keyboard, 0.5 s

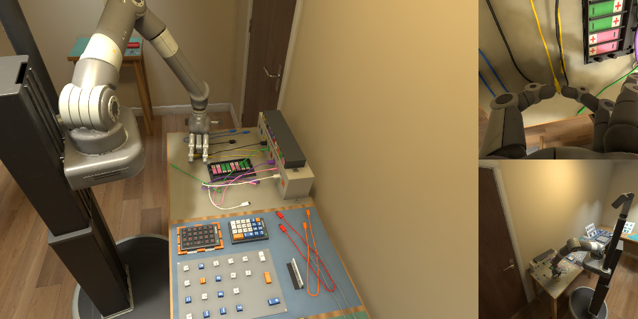R -125 868 1002, 0 99 -14, 2 -14 -99, 9, tips 0 -17 158, 30 123 159, 0 15 160, -30 124 157. Base. Camera 1716, 4 68 73, 100 -7 0

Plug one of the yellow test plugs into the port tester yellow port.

> f41
